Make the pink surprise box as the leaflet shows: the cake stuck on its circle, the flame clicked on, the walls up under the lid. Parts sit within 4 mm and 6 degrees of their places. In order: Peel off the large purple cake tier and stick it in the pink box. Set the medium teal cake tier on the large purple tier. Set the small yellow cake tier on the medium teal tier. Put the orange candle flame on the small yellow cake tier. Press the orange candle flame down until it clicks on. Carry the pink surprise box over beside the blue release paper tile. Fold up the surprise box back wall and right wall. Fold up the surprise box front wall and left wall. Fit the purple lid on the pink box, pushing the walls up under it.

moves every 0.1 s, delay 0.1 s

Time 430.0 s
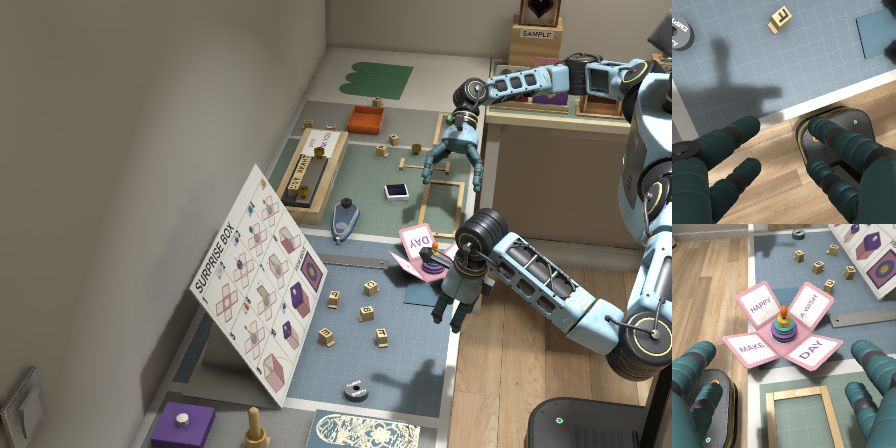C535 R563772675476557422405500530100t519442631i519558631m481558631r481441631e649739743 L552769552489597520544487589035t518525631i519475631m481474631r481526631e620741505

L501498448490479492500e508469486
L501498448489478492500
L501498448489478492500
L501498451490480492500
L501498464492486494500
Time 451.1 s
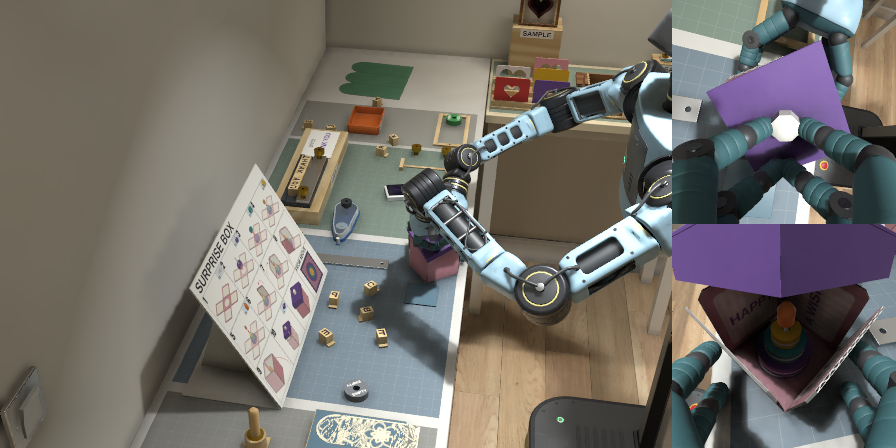C535 R555799647471557423406500535092t519446631i519554631m481554632r481446632e635755728 L550780630518586548598481497015t518516630i519485630m481495630r481504630e589751547

R501499499
hold
hold
hold
hold
hold
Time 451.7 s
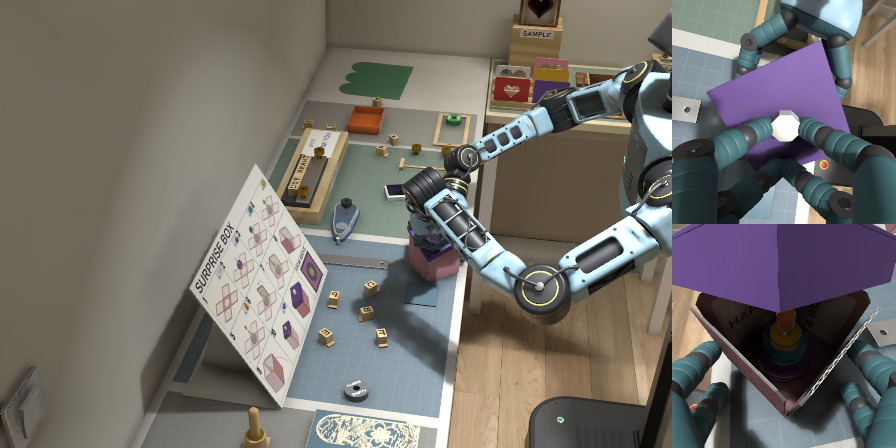C535 R555799647471557423406500535092t519446631i519554631m481554632r481446632e635755728 L550780630518586548598481497015t518516630i519485630m481495630r481504630e589751547

R501499499
hold
Rt500501500
hold
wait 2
L502499503496500502500
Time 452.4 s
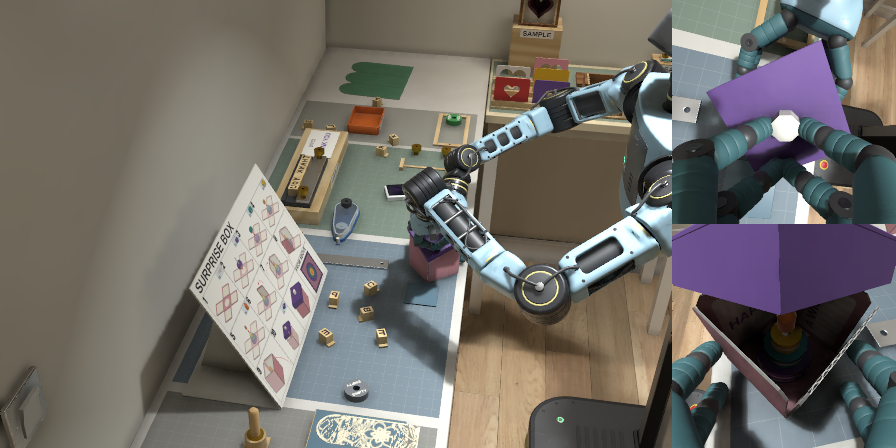C535 R555799646471557423406500535092t519446631i519554631m481554632r481446632e635755728 L550780630518586548598481497015t518516630i519485630m481495630r481504630e589751547

L503499506491500503500
L504499508488500505500
L504499508486500505500
Rt500499500 L504500507486500506500
L504501507486500506500
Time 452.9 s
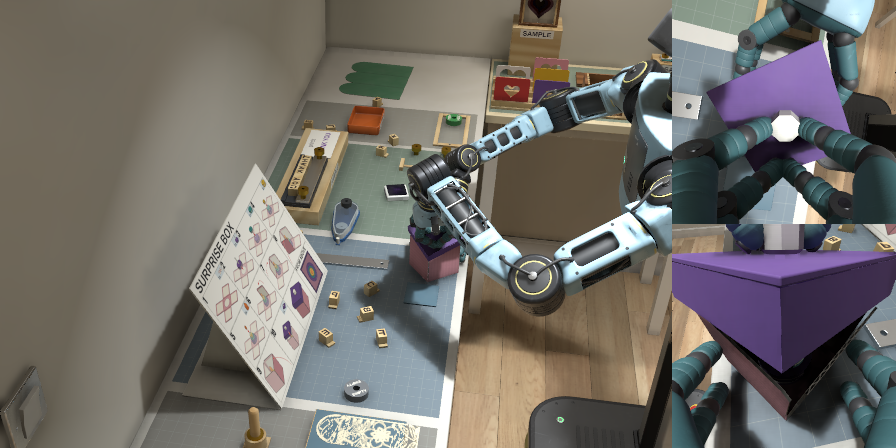C535 R555799647471557423406500535092t519446631i519554631m481554632r481446632e635755728 L551780632513593534599486500015t518516630i519485630m481495630r481504630e586748552

L504501507486500506500
L504502507486500506500
L504502507486500505500e492487521
L503503506485500505500
Rt500501500 L503503505485500506500
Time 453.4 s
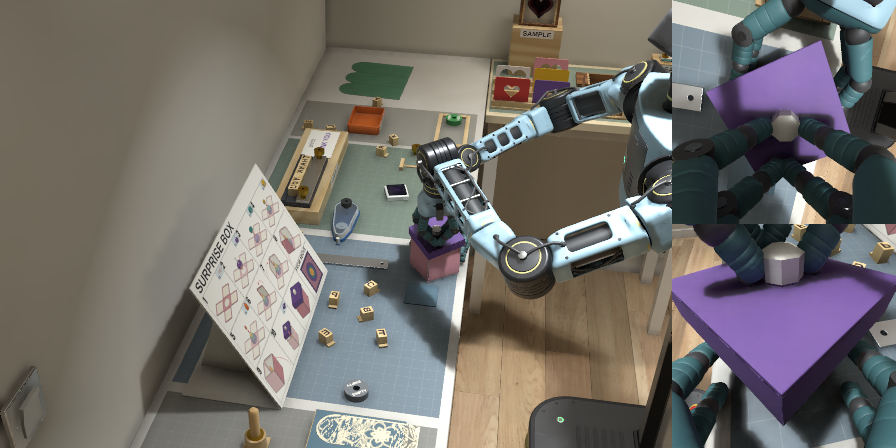C535 R555799647471557423406500535093t518445631i519554631m481554632r481446632e635755728 L552781635505599514600494502015t518516630i519485630m481495630r481504630e583744560

L503504503485500506500
L502504501489500505500
R501500501 L501503498
R504500508t500501500 L500503497
R508499517 L500504497
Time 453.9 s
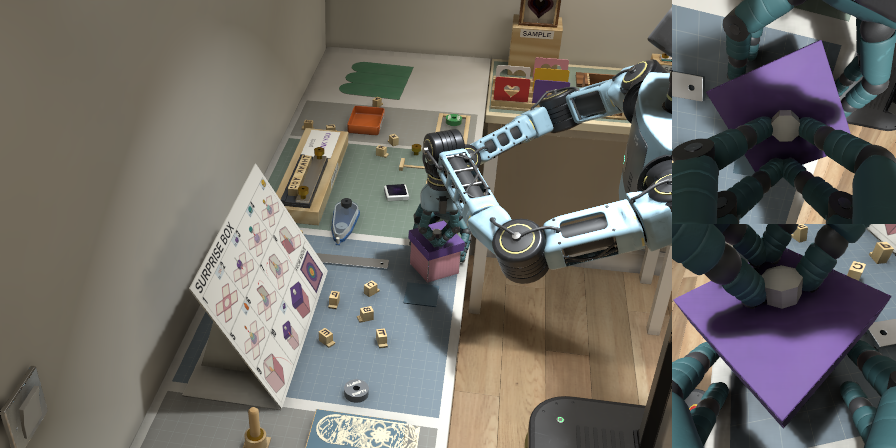C535 R555799647471557423406500535092t518446631i519554631m481554632r481446632e636755728 L552783635500600500600500502015t518516630i519486630m481495630r481504630e582741566

R511495525 L501502498
R513491530 L501499499
R514483533
R514476535
R515470535
